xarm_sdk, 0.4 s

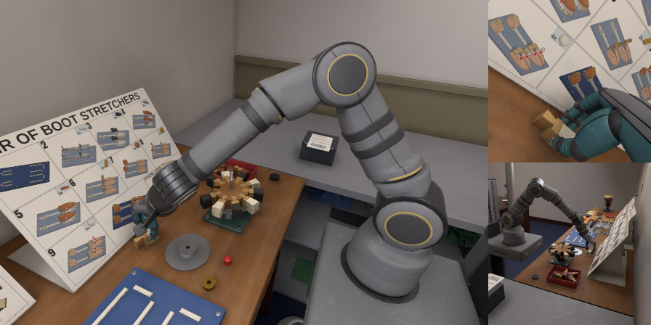R 547 117 25, 0 0 -100, 96 -28 0, 13, tips 13 25 104, 20 51 106, 6 52 105. Base. Camera 209 430 486, 30 -80 -53, -92 -38 6
arm.set_servo_cartesian([546.8, 116.9, 25.3, -179.8, -0.1, 73.6])
arm.set_gripper_position(142)
arm.move_thumb(12.9, 25.3, 104.5)
arm.move_index(19.9, 51.1, 105.5)
arm.move_middle(5.8, 51.7, 105.5)
base.move(0.0, 0.0, 0.0)

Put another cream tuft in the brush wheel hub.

arm.set_servo_cartesian([536.9, 112.4, 56.6, -179.8, -0.1, 74.0])
arm.set_gripper_position(4)
arm.move_thumb(14.7, 43.3, 98.5)
arm.move_index(19.1, 43.9, 102.6)
arm.move_middle(4.6, 43.2, 101.6)
base.move(-0.1, 0.0, 0.0)
